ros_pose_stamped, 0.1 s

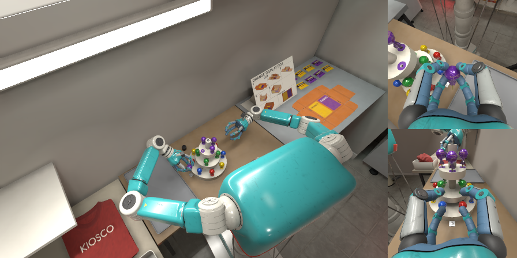R 448 -81 166, -17 97 -18, 72 0 -70, 44, tips 0 -29 123, 29 0 123, 0 29 123, -29 0 123. L 352 225 195, -51 -53 -68, -86 27 44, 24, tips 0 18 123, 18 0 123, 0 -19 123, -19 0 123. Base. Camera -134 410 1163, 56 -26 -79, -45 -89 -3
right_pose: {position: {x: 0.4479, y: -0.0810, z: 0.1655}, orientation: {x: -0.679, y: -0.355, z: -0.193, w: 0.613}}
right_gripper: {position: 0.0440}
right_thumb: {thumb_x: 0.0000, thumb_y: -0.0287, thumb_z: 0.1234}
right_index: {index_x: 0.0286, index_y: 0.0000, index_z: 0.1231}
right_middle: {middle_x: 0.0000, middle_y: 0.0287, middle_z: 0.1233}
right_ring: {ring_x: -0.0287, ring_y: 0.0000, ring_z: 0.1232}
left_pose: {position: {x: 0.3525, y: 0.2248, z: 0.1947}, orientation: {x: 0.602, y: -0.691, z: 0.033, w: 0.399}}
left_gripper: {position: 0.0239}
left_thumb: {thumb_x: 0.0000, thumb_y: 0.0185, thumb_z: 0.1226}
left_index: {index_x: 0.0182, index_y: 0.0000, index_z: 0.1231}
left_middle: {middle_x: 0.0000, middle_y: -0.0188, middle_z: 0.1228}
left_ring: {ring_x: -0.0191, ring_y: 0.0000, ring_z: 0.1226}
base: {forward: 0.0000, left: 0.0000, turn_left: 0.000}

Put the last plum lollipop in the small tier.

right_pose: {position: {x: 0.4478, y: -0.0810, z: 0.1656}, orientation: {x: -0.679, y: -0.355, z: -0.193, w: 0.613}}
right_gripper: {position: 0.0442}
right_thumb: {thumb_x: 0.0000, thumb_y: -0.0283, thumb_z: 0.1233}
right_index: {index_x: 0.0283, index_y: 0.0000, index_z: 0.1231}
right_middle: {middle_x: 0.0000, middle_y: 0.0288, middle_z: 0.1233}
right_ring: {ring_x: -0.0288, ring_y: 0.0000, ring_z: 0.1232}
left_pose: {position: {x: 0.3768, y: 0.1855, z: 0.2185}, orientation: {x: 0.607, y: -0.646, z: 0.039, w: 0.461}}
left_gripper: {position: 0.0090}
left_thumb: {thumb_x: 0.0000, thumb_y: 0.0055, thumb_z: 0.1158}
left_index: {index_x: -0.0018, index_y: 0.0000, index_z: 0.1120}
left_middle: {middle_x: 0.0000, middle_y: 0.0003, middle_z: 0.1125}
left_ring: {ring_x: 0.0001, ring_y: 0.0000, ring_z: 0.1125}
base: {forward: 0.0001, left: 0.0000, turn_left: 0.000}
